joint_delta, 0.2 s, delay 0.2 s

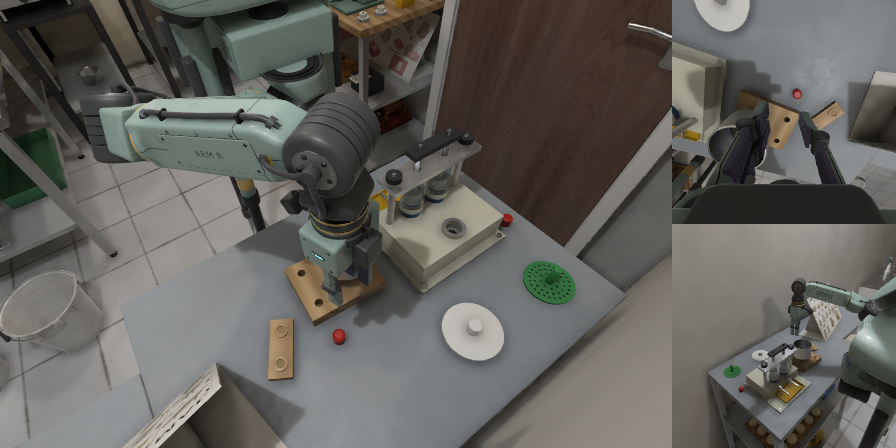R joints 75 113 -70 103 119 -102 13, 645 -131 157, 1 2 -100, 37 -93 -1, 38. Torso joints 596. Base. Camera 868 -249 609, -56 27 -78, 50 86 -6

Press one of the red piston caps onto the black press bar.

R517465402541433582652500 T499
